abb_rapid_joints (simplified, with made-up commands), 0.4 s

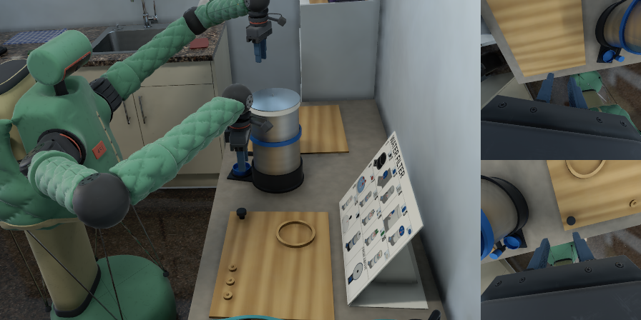R joints 117 50 -102 116 -71 90 -113, 667 -198 194, 0 0 -100, -6 -100 0, 46. L joints 116 51 -87 103 -68 108 -149, 705 274 343, 0 0 -100, -41 -91 0, 28. Torso joints 473. Base. Camera 832 -1430 984, -12 84 -53, 99 9 -8
T_ROB_R: MoveAbsJ [117.5,49.9,-102.1,115.8,-70.9,90.4,-112.6], v10, fine, tool0;
T_ROB_R: g_MoveTo 45.7;
T_ROB_L: MoveAbsJ [116.3,51.3,-87.3,102.7,-68.4,108.1,-149.2], v10, fine, tool0;
T_ROB_L: g_MoveTo 28.1;
Set_torso [472.7];
Set_base [0.0,0.0,0.0];

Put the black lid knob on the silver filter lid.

T_ROB_R: MoveAbsJ [111.9,54.3,-105.8,120.6,-78.6,85.2,-115.5], v300, fine, tool0;
